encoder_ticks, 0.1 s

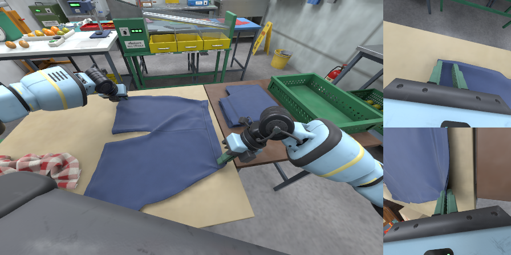R joints 93 34 -68 111 -90 80 48, 424 -42 28, -19 46 -87, 34 -80 -50, 4. L joints 116 58 -99 75 62 -51 -128, 680 508 18, 54 23 -81, 37 -93 -1, 25. Torso joints 348. Base. Camera 209 17 444, 63 14 -76, 22 -98 0
3103,2430,1277,3310,1020,2963,2593,4,3373,2712,919,2906,2753,1468,589,25,348,0,0,2048

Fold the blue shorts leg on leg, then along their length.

3103,2430,1276,3309,1021,2963,2593,5,3369,2705,920,2883,2763,1475,573,25,347,0,0,2048
